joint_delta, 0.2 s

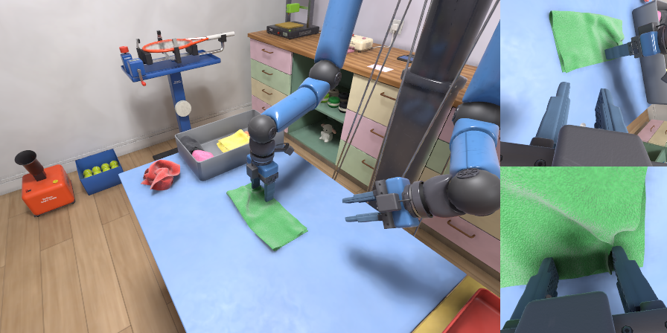R joints -14 10 78 0 -87 14, 480 -112 15, 0 0 -100, 0 -100 0, 60. L joints 22 -8 106 52 -93 -32, 437 170 148, 32 -72 -61, -40 -69 60, 30. Torso joints 777. Base. Camera 850 402 607, -42 -66 -62, -83 56 -3

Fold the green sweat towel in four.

R501502494501504499499 L499501499500500501500 B500500500
